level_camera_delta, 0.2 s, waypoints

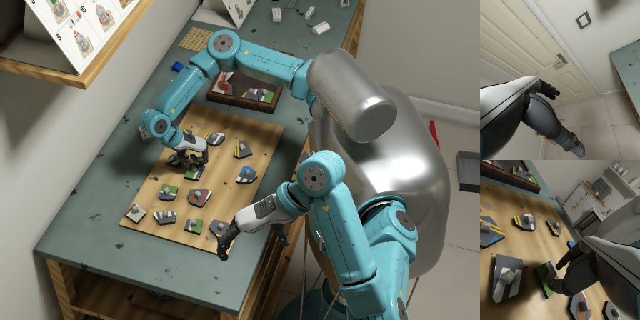R -106 1459 1392, 0 100 0, 98 0 19, 12, tips 15 27 124, 15 66 125, 7 44 74. L 47 1034 779, 0 100 0, 98 0 19, 96, tips 15 12 123, 21 -106 124, 4 -106 125. Base. Camera 1509, 1 72 70, 100 -2 0

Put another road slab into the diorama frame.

R500509500500500500497t500502500i500497500m500500500 L500500500 B500500500
